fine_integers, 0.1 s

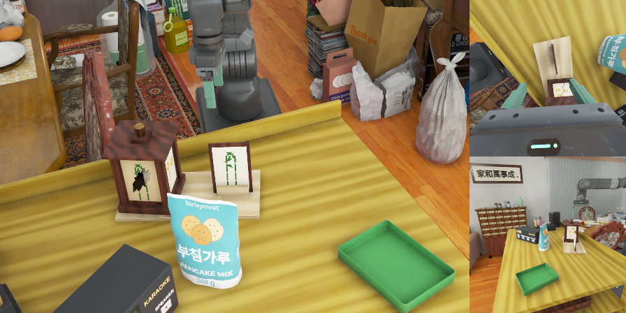R 487 -99 1159, 0 1 -100, 95 -30 0, 86. Camera 1730 -189 1906, -80 8 -60, 15 99 -8
48729,-9882,115889,-25306,-18508,-9,8600

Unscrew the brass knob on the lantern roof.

48664,-14444,115932,-28377,-13492,67,7800
